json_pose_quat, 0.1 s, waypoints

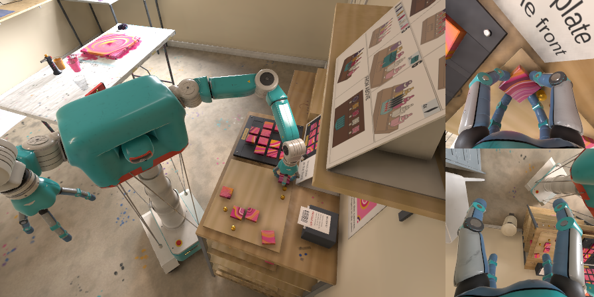R 343 -242 1268, 0 1 -100, 0 100 1, 126, tips 0 -73 123, 72 0 123, 0 72 123, -72 0 123. L 444 501 881, -1 0 -100, 80 60 0, 45, tips 0 30 123, 30 0 123, 0 -29 123, -29 0 123. Base. Camera 775 -26 1781, -55 33 -76, 56 83 -4
{"right": {"position": [0.343, -0.242, 1.268], "rotation": [0.002, 0.000, -1.000, -0.005], "gripper": 0.126, "thumb": [0.000, -0.073, 0.123], "index": [0.072, 0.000, 0.123], "middle": [0.000, 0.072, 0.123], "ring": [-0.072, 0.000, 0.123]}, "left": {"position": [0.444, 0.501, 0.881], "rotation": [0.005, -0.445, -0.896, 0.000], "gripper": 0.045, "thumb": [0.000, 0.030, 0.123], "index": [0.030, 0.000, 0.123], "middle": [0.000, -0.029, 0.123], "ring": [-0.029, 0.000, 0.123]}, "base": [0.000, 0.000, 0.000]}

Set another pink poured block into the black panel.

{"right": {"rotation": [0.000, 0.000, -1.000, 0.000]}, "left": {"position": [0.439, 0.504, 0.896], "gripper": 0.031, "thumb": [0.000, 0.021, 0.120], "index": [0.017, 0.000, 0.118], "middle": [0.000, -0.016, 0.118], "ring": [-0.016, 0.000, 0.118]}, "base": [0.000, 0.000, 0.001]}
